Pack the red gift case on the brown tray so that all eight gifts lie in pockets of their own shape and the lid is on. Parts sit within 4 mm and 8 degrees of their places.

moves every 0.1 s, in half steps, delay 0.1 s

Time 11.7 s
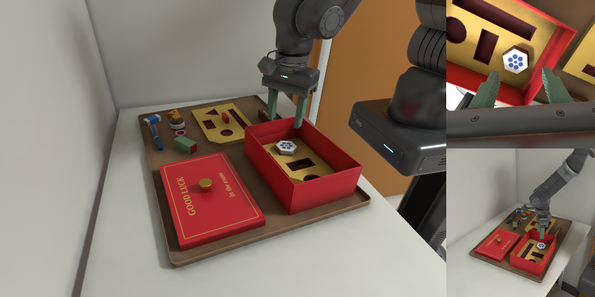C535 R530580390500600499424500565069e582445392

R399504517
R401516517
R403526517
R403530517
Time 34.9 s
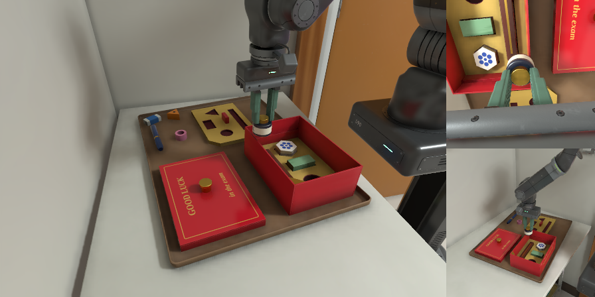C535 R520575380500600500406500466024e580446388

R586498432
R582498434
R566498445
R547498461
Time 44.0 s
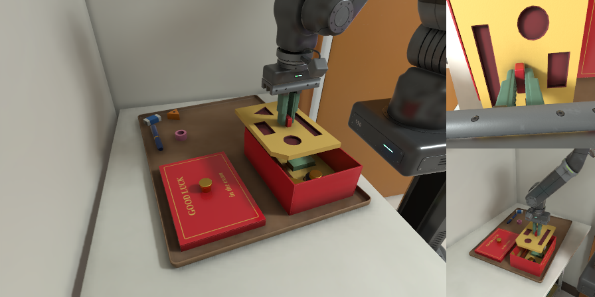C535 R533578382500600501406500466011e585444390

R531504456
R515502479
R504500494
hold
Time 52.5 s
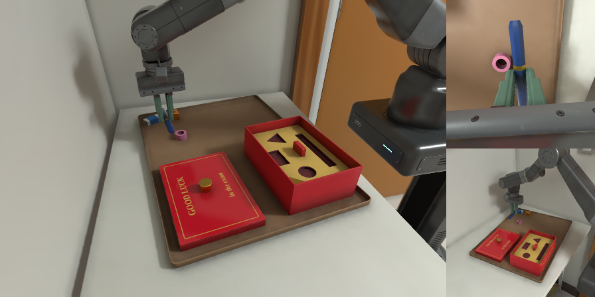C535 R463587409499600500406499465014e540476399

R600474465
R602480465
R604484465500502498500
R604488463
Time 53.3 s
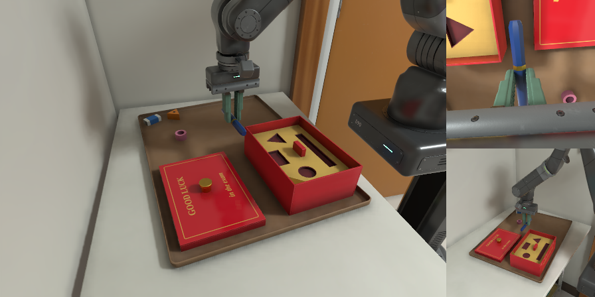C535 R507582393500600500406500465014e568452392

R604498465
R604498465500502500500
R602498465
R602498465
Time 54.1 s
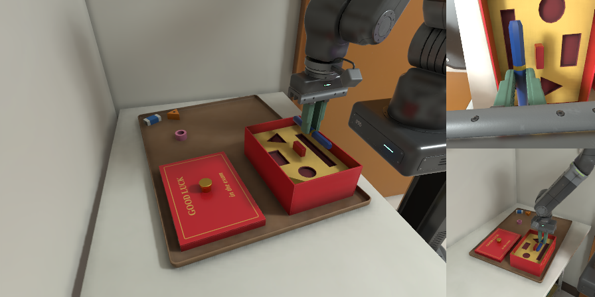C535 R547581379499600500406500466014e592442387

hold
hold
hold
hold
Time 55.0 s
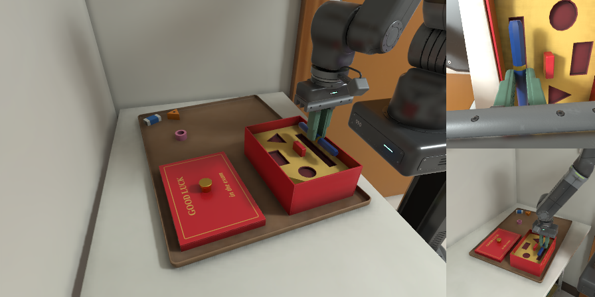C535 R548586378500600500406500466014e589444385

R502528502
R502520502500500500510
R502510502500500500507
hold
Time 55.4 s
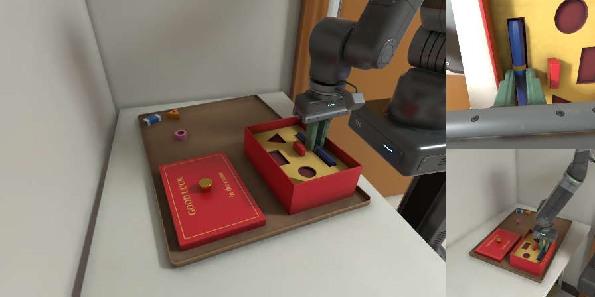C535 R548592378500600500406500466014e583447381

hold
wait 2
R500500500
hold
hold
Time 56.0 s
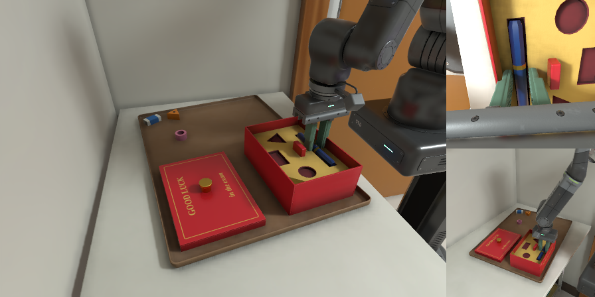C535 R548592378500600500406500466021e582447381

hold
hold
hold
R500498502
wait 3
R500476502
R496452504500502500500
R479450517500510500500
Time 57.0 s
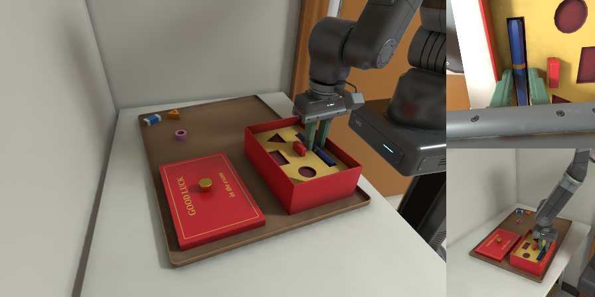C535 R548590378500600500406500466021e584446382

R456462533500520500531
R431478551500526500500
R416490562500528500500
R410500564500530500500
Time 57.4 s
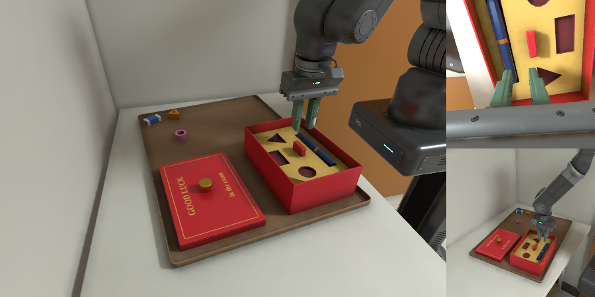C535 R539581385500600500402500479021e586444390

R410506564500532502500
R410510564500530502500
R410512566502530500500
R410514564502530500500
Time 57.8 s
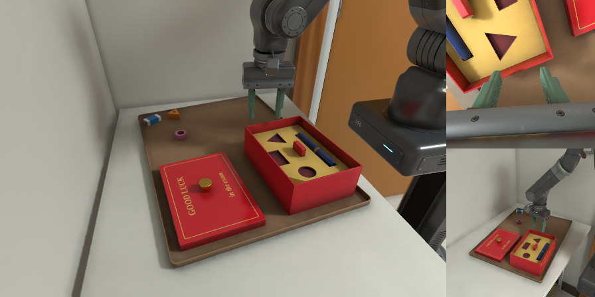C535 R519582399500600499400500502052e573449395

R410516564500530502500
R412516564500530502500
R414514564502530502500
R412514564502530502500
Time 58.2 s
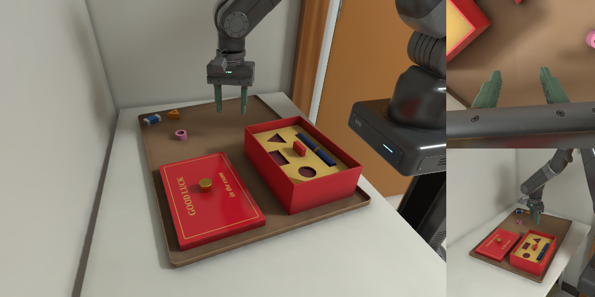C535 R496586415500600500404500527052e555460404

R412514564500532500500
R412516562500532500500
R412514562500530502500
R414514562500530502500
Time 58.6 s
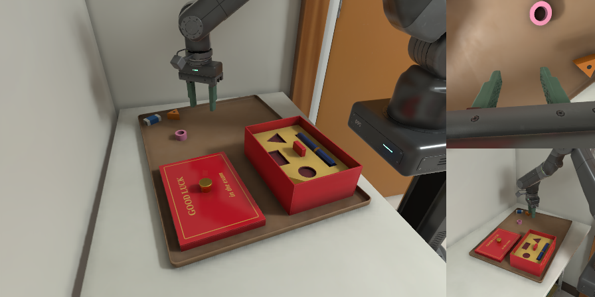C535 R477590429501600500413501549052e543472411

R416514562500528502500
R431512551502524502500
R452506535502518502500
R477500516
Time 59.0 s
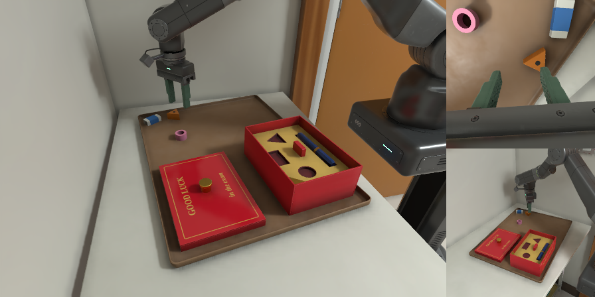C535 R461593441500600500423500564052e535483416

R494498502500502500500
hold
hold
hold
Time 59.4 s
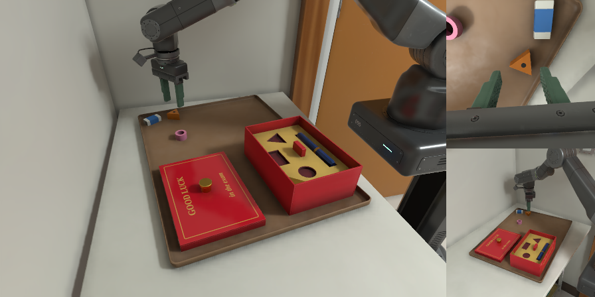C535 R458593443500600500426500567052e533486418

hold
hold
R502498498
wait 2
R502522498500498500500
R502546498500494500500
R502552498
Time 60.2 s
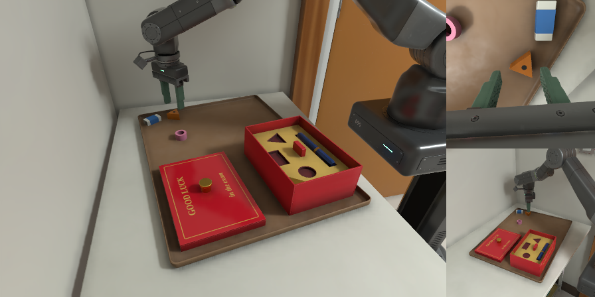C535 R458598443500600500425500566052e531488418

R502540498
R504522498500500502500
hold
R502498500
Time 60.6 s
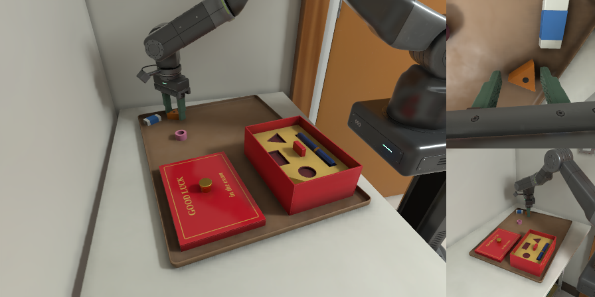C535 R458604442500600500424500565052e530491418

R502498500500500500475
R502498500
hold
hold
hold
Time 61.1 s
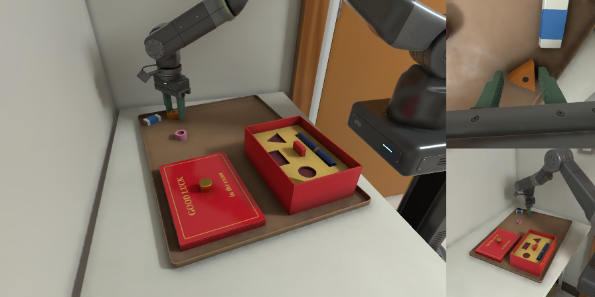C535 R458604443500600500424500565037e530491418

hold
hold
R502498498500500500492
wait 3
R502474500
R506450496
R521432485
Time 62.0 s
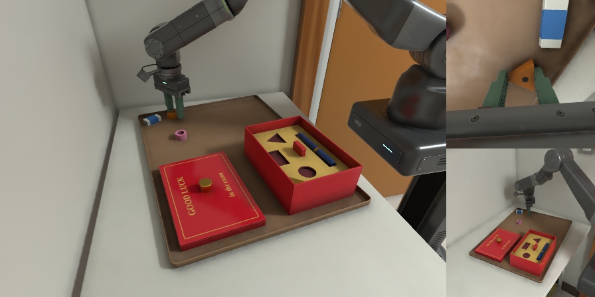C535 R458603442500600500424500565035e530490418

R538430469
R557436456
R570450445
R578464441
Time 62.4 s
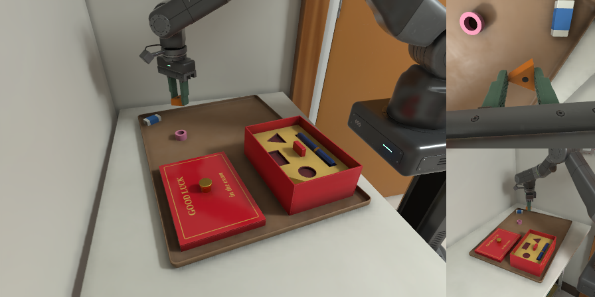C535 R468587435499600500424500565035e542473412

R582474438
R584480436
R584484436
R584488436
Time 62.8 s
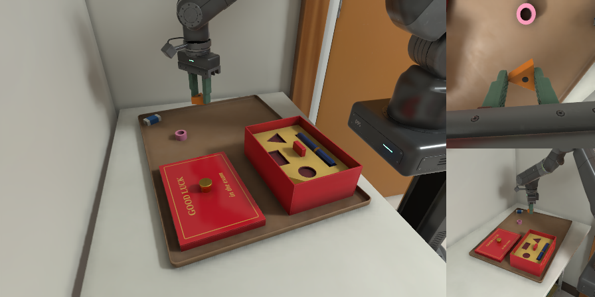C535 R485582421499600500424499565035e555460405

R584492436
R584494436
R584496436
R584498436
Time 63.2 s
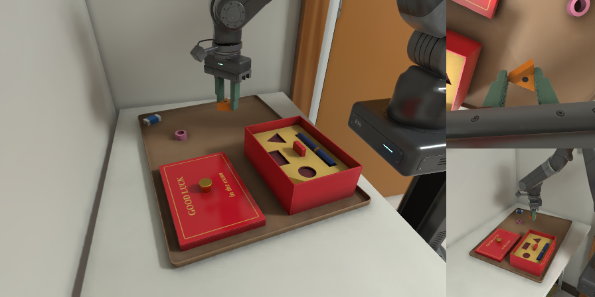C535 R503581408499600500424499565035e567452398

R584498436
R584498436
R580498440
R565500451
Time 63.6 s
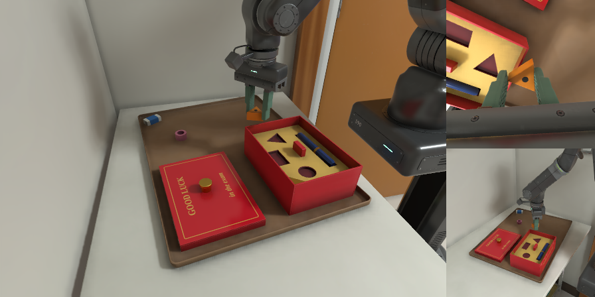C535 R519580395499600500424499565035e575448394

R546500467
R525498484
R508498495
hold
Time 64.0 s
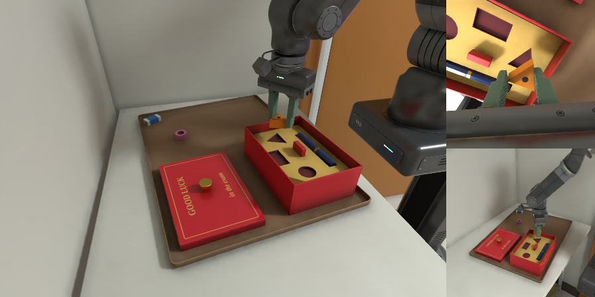C535 R530580387500600500424500565035e582445390

hold
hold
hold
R502500502
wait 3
R500516502
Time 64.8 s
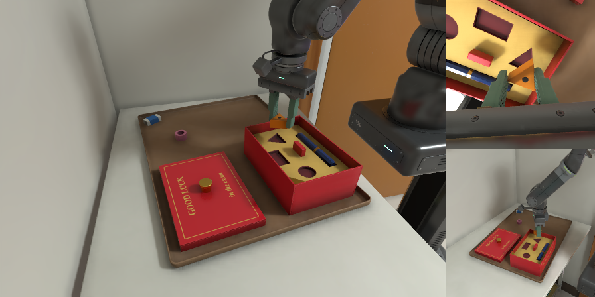C535 R530581387500600500424500565035e582445391

R500534502500498500500
R500540500
R502536500
R502530500
